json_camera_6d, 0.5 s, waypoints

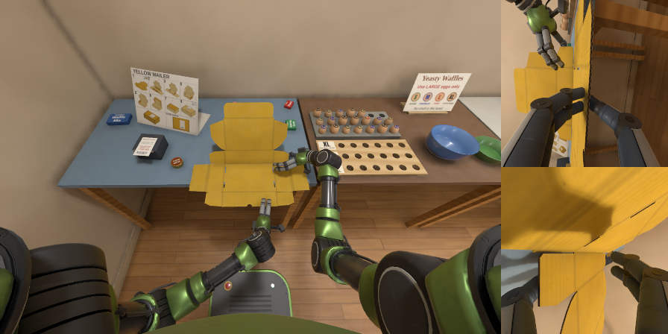R 140 -26 888, -85 16 50, -37 50 -79, 74, tips 0 -45 146, 12 46 147, -12 46 146. L 67 155 803, 16 -67 72, -4 73 69, 0, tips 0 8 144, 12 -6 145, -12 -6 146. Base. Camera 1574, 0 -57 -82
{"right": {"position": [0.140, -0.026, 0.888], "rotation": [0.370, 0.854, 0.365, -0.370, 0.496, -0.786], "gripper": 0.074, "thumb": [0.000, -0.045, 0.146], "index": [0.012, 0.046, 0.147], "middle": [-0.012, 0.046, 0.146]}, "left": {"position": [0.067, 0.155, 0.803], "rotation": [0.986, 0.138, -0.094, -0.036, 0.726, 0.687], "gripper": 0.000, "thumb": [0.000, 0.008, 0.144], "index": [0.012, -0.006, 0.145], "middle": [-0.012, -0.006, 0.146]}, "base": [0.000, 0.000, 0.000]}

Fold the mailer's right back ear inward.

{"right": {"position": [0.143, -0.024, 0.882], "rotation": [0.366, 0.867, 0.339, -0.388, 0.473, -0.791], "gripper": 0.076, "thumb": [0.000, -0.047, 0.146], "index": [0.012, 0.046, 0.146], "middle": [-0.012, 0.046, 0.146]}, "left": {"position": [0.067, 0.155, 0.803], "rotation": [0.986, 0.138, -0.096, -0.035, 0.728, 0.685], "gripper": 0.000, "thumb": [0.000, -0.017, 0.130], "index": [0.012, 0.016, 0.133], "middle": [-0.012, 0.015, 0.134]}, "base": [0.000, 0.000, 0.000]}
